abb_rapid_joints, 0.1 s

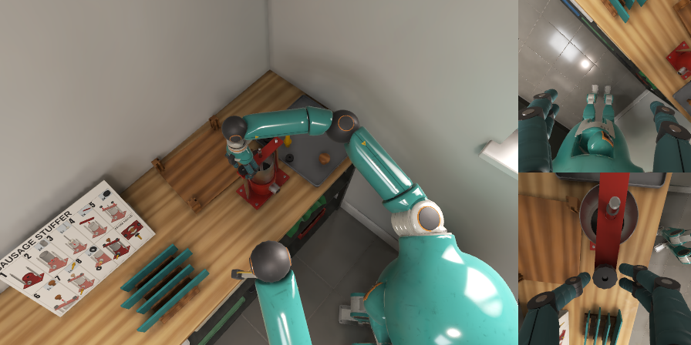R joints 122 77 -102 65 -67 91 42, 565 -429 1051, 0 0 -100, -85 53 0, 40, tips 0 -29 146, 12 28 147, -12 28 147. L joints 137 33 -68 67 -64 112 -17, 439 -30 1227, 0 0 -100, 0 -100 0, 126, tips 0 75 145, 12 -74 147, -12 -74 147. Torso joints 443. Base. Camera 414 115 2076, 8 -46 -88, -100 -7 -6
T_ROB_R: MoveAbsJ [121.6,76.7,-101.9,64.8,-67.3,90.8,42.5], vmax, fine, tool0;
T_ROB_R: g_MoveTo 40.0;
T_ROB_R: Set_thumb [0.0,-29.0,145.6];
T_ROB_R: Set_index [11.5,28.1,146.6];
T_ROB_R: Set_middle [-11.5,28.1,146.8];
T_ROB_L: MoveAbsJ [137.3,33.2,-68.0,67.4,-63.5,111.6,-17.5], vmax, fine, tool0;
T_ROB_L: g_MoveTo 126.1;
T_ROB_L: Set_thumb [0.0,75.1,145.4];
T_ROB_L: Set_index [11.5,-74.1,146.5];
T_ROB_L: Set_middle [-11.5,-74.1,146.5];
Set_torso [442.8];
Set_base [0.0,0.0,0.0];

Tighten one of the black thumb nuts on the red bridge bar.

T_ROB_R: MoveAbsJ [119.6,76.8,-98.3,64.8,-69.0,92.0,13.8], vmax, fine, tool0;
T_ROB_R: g_MoveTo 39.7;
T_ROB_R: Set_thumb [0.0,-29.1,145.5];
T_ROB_R: Set_index [11.5,28.2,146.5];
T_ROB_R: Set_middle [-11.5,28.5,146.7];
T_ROB_L: MoveAbsJ [137.4,33.3,-67.9,67.5,-63.5,111.7,-17.4], vmax, fine, tool0;
Set_base [0.1,0.1,0.0];
